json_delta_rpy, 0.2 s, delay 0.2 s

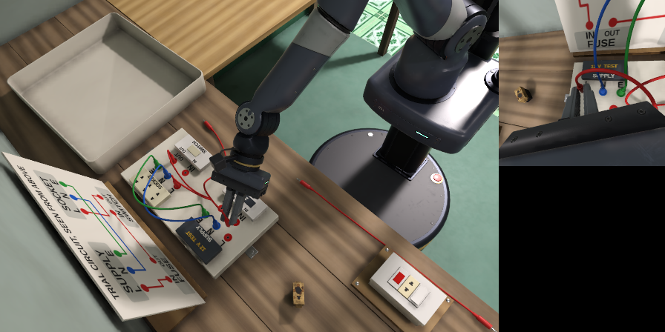R 661 -90 99, 66 22 -72, 29 -96 -2, 9. Camera 827 195 853, -33 -39 -86, -70 71 -6

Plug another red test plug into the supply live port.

{"arm": {"position": {"x": -0.2, "y": -0.3, "z": -0.3}, "rotation": {"roll": -0.1, "pitch": -0.4, "yaw": 0.0}, "grip": 0.00}}
